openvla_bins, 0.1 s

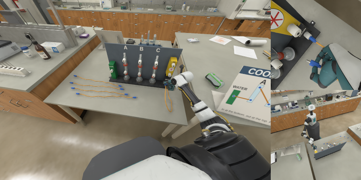R 249 -46 790, -75 8 66, 65 32 69, 4, tips 18 33 107, 18 57 107, 6 45 63, -10 43 55, -22 42 50. Base. Head -19 49. Camera 708, 0 -64 -77

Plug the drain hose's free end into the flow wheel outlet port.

135 123 127 123 131 140 0 128 128 128 128 128 128 128 128 128 128 128 128 128 128 128 128 128 128 128 128
